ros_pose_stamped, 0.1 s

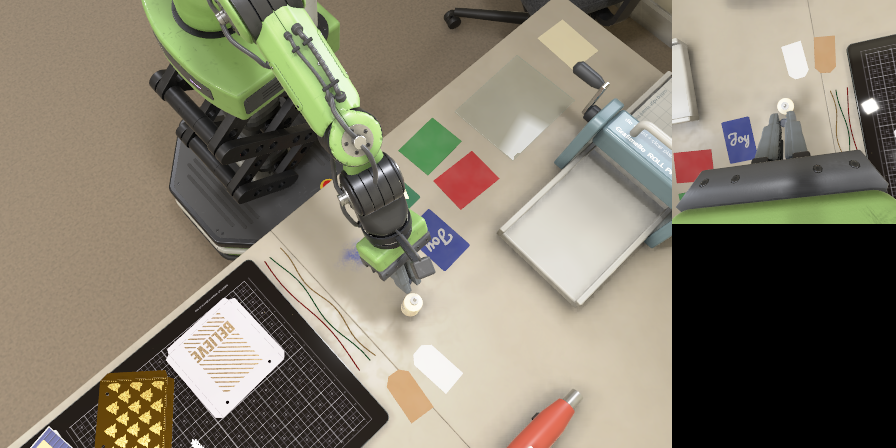R 111 593 111, 0 44 -90, 100 -1 0, 10. Camera 342 679 969, -23 -25 -94, -74 67 0
pose: {position: {x: 0.1106, y: 0.5930, z: 0.1109}, orientation: {x: -0.692, y: -0.685, z: -0.159, w: 0.160}}
gripper: {position: 0.0101}

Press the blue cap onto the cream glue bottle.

pose: {position: {x: 0.1106, y: 0.5926, z: 0.1110}, orientation: {x: -0.692, y: -0.685, z: -0.161, w: 0.161}}
gripper: {position: 0.0000}
